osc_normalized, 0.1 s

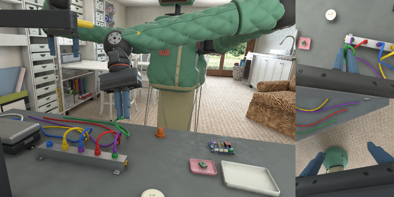R 651 -353 259, 0 0 -100, 0 -100 0, 110. L 869 29 127, 42 29 -86, 13 -96 -26, 8. Camera 1302 241 316, -91 -30 -28, -33 94 4

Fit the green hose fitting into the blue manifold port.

[0.000, -0.001, 0.000, 0.000, 0.000, 0.000, -1.00, 0.024, -0.071, 0.000, 0.150, -0.004, -0.253, 0.99]
